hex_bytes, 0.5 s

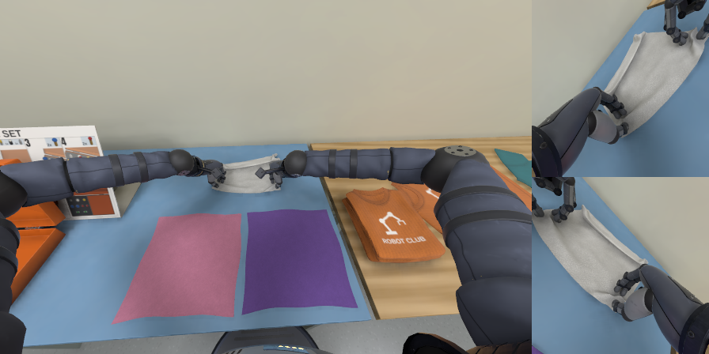R 40 518 467, -1 100 2, -30 -2 95, 14, tips 15 35 123, 23 63 125, 6 64 125, -10 41 62, -22 39 56. L -188 518 471, 1 100 2, -34 2 -94, 13, tips 15 -35 123, 23 -63 125, 6 -64 125, -10 -41 62, -22 -40 56. Base. Head -3 46. Camera 532, 0 72 70, 100 0 0

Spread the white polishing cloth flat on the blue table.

800800800800800800FFF8128AC7D67F27AC7F780079F7E27FA8017CE80A80D7E3800800800800800800FFF80D75C7D07ED8527EC7FA8527E77FA7FE7C78037FA7EC800800800800800
